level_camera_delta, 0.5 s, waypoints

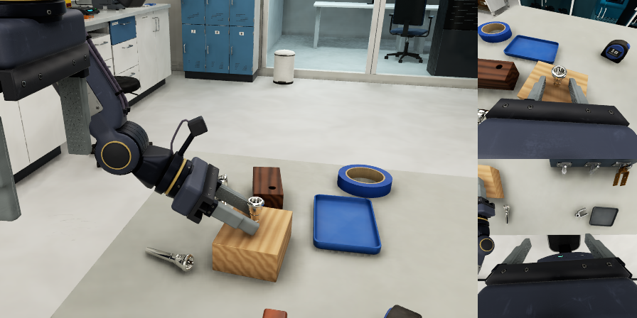R -157 154 327, 0 100 0, -12 0 -99, 110. L 23 361 595, 86 51 -3, -3 -2 -100, 46. Camera 427, 1 40 92, 100 -2 0

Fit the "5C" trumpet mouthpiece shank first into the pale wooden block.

R500500500500500500500 L456446501
